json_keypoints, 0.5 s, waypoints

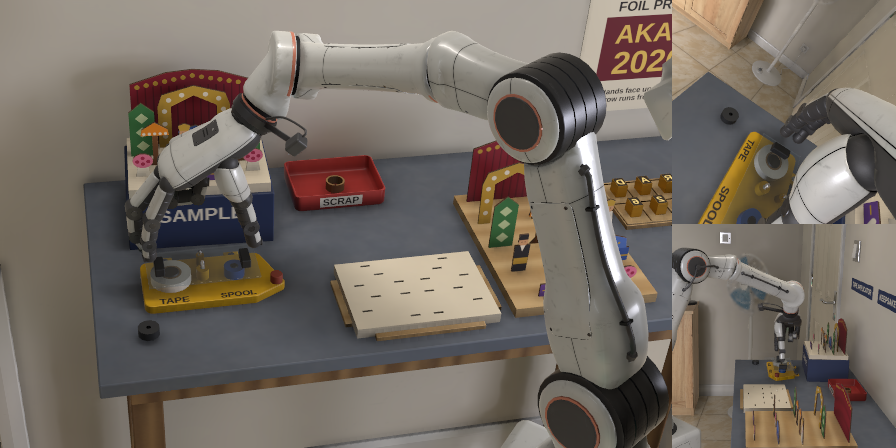R 667 -27 83, 0 0 -100, 72 69 0, 130, tips 21 -10 177, 33 139 178, 9 143 178, -14 57 94, -30 55 84. Camera -136 987 1025, 41 -71 -58, -85 -52 4
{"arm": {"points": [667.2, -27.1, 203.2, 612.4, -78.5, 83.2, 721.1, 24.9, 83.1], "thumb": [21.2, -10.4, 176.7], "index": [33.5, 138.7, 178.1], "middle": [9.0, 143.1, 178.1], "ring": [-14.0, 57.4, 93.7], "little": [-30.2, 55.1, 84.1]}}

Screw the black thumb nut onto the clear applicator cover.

{"arm": {"points": [660.6, 65.2, 204.6, 615.4, 35.4, 84.5, 706.5, 95.2, 84.8], "thumb": [21.3, 9.9, 176.6], "index": [33.4, 115.7, 178.1], "middle": [8.9, 119.0, 178.0], "ring": [-14.1, 57.4, 94.0], "little": [-29.9, 55.1, 83.5]}}
